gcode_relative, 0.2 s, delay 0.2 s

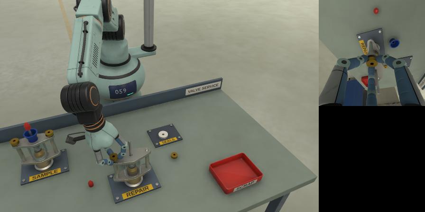R 599 -177 968, 1 21 -98, -70 70 14, 23, tips 0 -19 146, 15 11 146, -18 9 147. Base. Camera 1126 -243 1566, -73 31 -61, 40 92 0

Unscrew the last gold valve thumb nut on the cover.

G91 G1 X-0.4 Y0.1 Z0.2 A1.7 B0.3 C-1.2 S7.6
M100 (thumb) 0.0 -5.8 2.3
M100 (index) 4.7 5.1 3.2
M100 (middle) -5.2 3.1 2.9
